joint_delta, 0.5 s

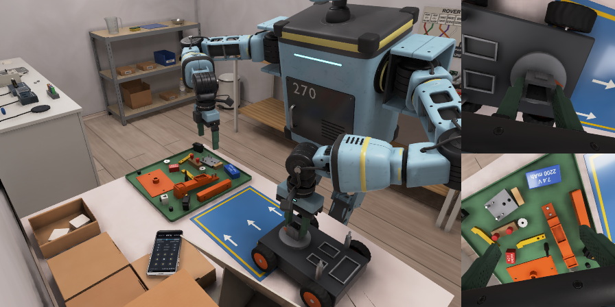R joints 94 62 -93 128 -99 84 -102, 350 -261 966, 0 0 -100, 20 98 0, 110. L joints 92 45 -99 112 77 -77 72, 408 198 905, 0 0 -100, 6 -100 0, 38. Torso joints 496. Base. Camera 945 579 1517, -55 -66 -51, -76 65 -2

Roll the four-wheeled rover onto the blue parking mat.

R499501499501499499500500 L503358515449507476587495 B500500500
